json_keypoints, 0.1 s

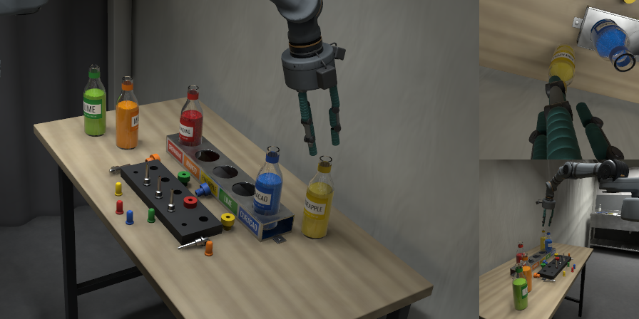R 723 -287 236, 24 -13 -96, -79 55 -27, 48. Camera -137 -1221 883, 51 71 -49, 84 -54 9
{"arm": {"points": [695.1, -271.5, 351.8, 750.1, -305.3, 245.1, 696.6, -267.8, 227.2]}}

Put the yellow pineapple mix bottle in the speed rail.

{"arm": {"points": [695.2, -274.3, 343.2, 757.4, -305.3, 239.7, 701.7, -273.1, 218.7]}}
